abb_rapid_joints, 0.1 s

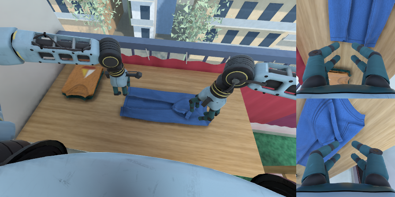R joints 100 60 -109 129 -85 76 21, 346 -174 104, -10 10 -99, -70 -71 1, 28, tips 18 -22 131, 19 22 131, -19 22 131, -19 -22 131. L joints 104 50 -114 121 84 -72 76, 420 167 97, 11 1 -99, -99 -9 -11, 27, tips 19 22 131, 19 -22 131, -19 -22 131, -19 22 131. Torso joints 677. Base. Head 8 60. Camera 119 9 560, 49 7 -87, 14 -99 0
T_ROB_R: MoveAbsJ [99.6,60.3,-108.8,128.9,-85.2,76.1,21.0], vmax, fine, tool0;
T_ROB_R: g_MoveTo 28.0;
T_ROB_R: Set_thumb [18.5,-22.3,131.1];
T_ROB_R: Set_index [18.6,21.8,131.2];
T_ROB_R: Set_middle [-18.6,21.9,131.4];
T_ROB_R: Set_ring [-18.6,-22.1,131.1];
T_ROB_L: MoveAbsJ [103.9,49.7,-114.2,121.1,84.3,-72.4,76.2], vmax, fine, tool0;
T_ROB_L: g_MoveTo 27.1;
T_ROB_L: Set_thumb [18.5,21.5,130.8];
T_ROB_L: Set_index [18.6,-21.8,131.1];
T_ROB_L: Set_middle [-18.6,-21.8,130.7];
T_ROB_L: Set_ring [-18.6,22.0,130.8];
Set_torso [677.0];
Set_base [0.0,0.0,0.0];
Set_head [8.1,60.1];

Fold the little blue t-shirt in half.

T_ROB_R: MoveAbsJ [99.6,60.1,-108.8,128.8,-85.1,76.1,21.1], vmax, fine, tool0;
T_ROB_R: g_MoveTo 27.9;
T_ROB_R: Set_thumb [18.4,-22.9,131.0];
T_ROB_R: Set_index [18.6,22.5,131.1];
T_ROB_R: Set_middle [-18.6,22.0,131.3];
T_ROB_R: Set_ring [-18.6,-22.2,131.1];
T_ROB_L: MoveAbsJ [103.9,49.9,-114.2,121.1,84.2,-72.3,76.1], vmax, fine, tool0;
T_ROB_L: g_MoveTo 26.9;
T_ROB_L: Set_thumb [18.7,20.9,130.6];
T_ROB_L: Set_index [18.6,-22.0,131.3];
T_ROB_L: Set_middle [-18.6,-21.7,130.7];
T_ROB_L: Set_ring [-18.6,22.6,130.9];
Set_base [0.5,2.2,0.0];
